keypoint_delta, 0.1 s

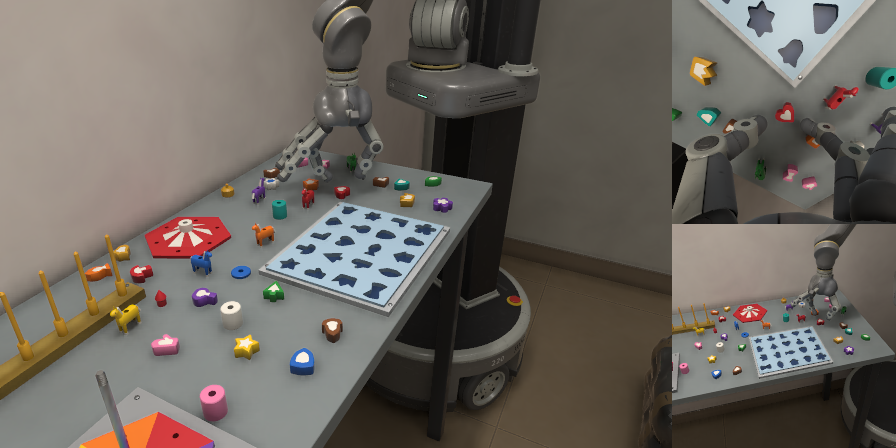R 7 420 972, 0 100 0, -99 0 -16, 45, tips 0 -35 176, 30 124 157, 0 33 178, -30 124 157. Base. Camera 1278, -1 49 87, 100 2 0

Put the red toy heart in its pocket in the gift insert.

R500504505504500497494500503t500499500i500500500m500501500r500500500
